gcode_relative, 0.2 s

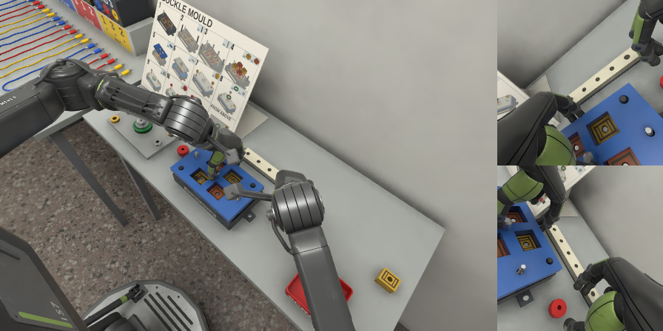R 498 -135 88, 0 0 -100, 87 50 0, 41, tips 15 19 124, 23 75 125, 6 75 125, -10 40 66, -22 40 59. L 491 33 74, -16 1 -99, -99 1 16, 65, tips 15 -7 125, 24 -87 125, 7 -87 125, -10 -42 57, -22 -41 52. Base. Camera 220 -259 649, 45 36 -82, 67 -74 4

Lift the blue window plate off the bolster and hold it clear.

T1 G91 G1 X0.0 Y0.0 Z0.0 A0.0 B0.0 C0.0 S41.2
T2 G91 G1 X-0.1 Y0.0 Z12.7 A0.0 B0.0 C0.0 S50.2
